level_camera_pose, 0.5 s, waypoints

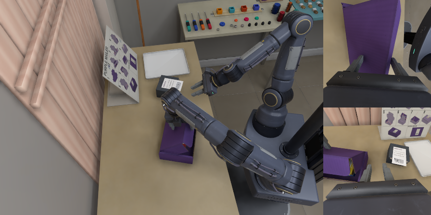R 114 946 755, -74 66 9, 0 -13 99, 32. L 46 968 556, 21 98 -4, 96 -21 -18, 82. Base. Camera 1928, -4 82 57, 100 5 0
R529737439426566509500487599032 L512742389521598496596479482082 B500500500

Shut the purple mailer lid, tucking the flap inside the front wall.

R521728450415552495477471593032 L514749388492600501598508482064
